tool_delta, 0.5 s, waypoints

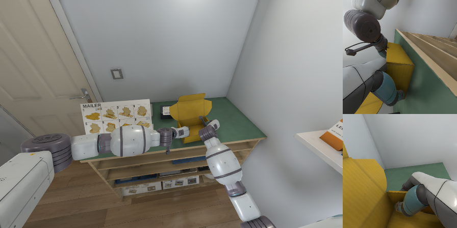R 276 619 658, -18 65 74, 95 -7 29, 4, tips 23 47 153, 30 72 155, 6 71 155. L 66 622 584, -7 63 77, -98 10 -17, 8, tips 20 -43 152, 29 -72 153, 6 -69 152. Base. Camera 1531, 0 62 78, 100 0 0

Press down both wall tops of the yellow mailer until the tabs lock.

R499498502501500500496t499510497i500490497m500496498 L514502512503496500492t502492498i500500500m500500501 B500500500
